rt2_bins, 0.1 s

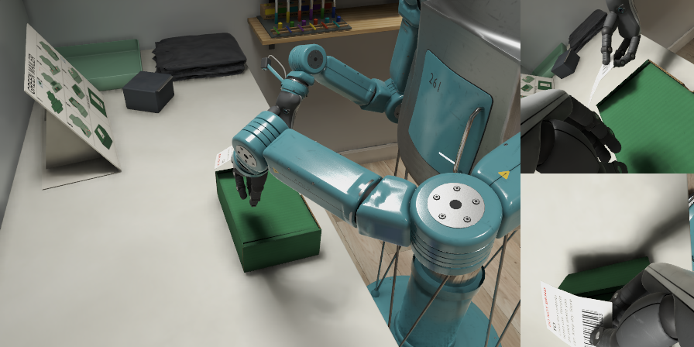R 446 -201 141, 82 54 -17, -21 1 -98, 0, tips 16 41 124, 21 54 126, 4 51 125. L 502 -19 149, 0 0 -100, -10 100 0, 11, tips 15 -34 124, 21 -59 125, 4 -60 126. Base. Camera 643 618 722, -19 -76 -62, -97 25 -1

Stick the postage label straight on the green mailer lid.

0 122 144 128 129 129 133 255 128 128 128 128 128 128 128 128 128 128 128 128 128 128 128 227 128 128 128 128 128 128 128 128 128 128 128 128
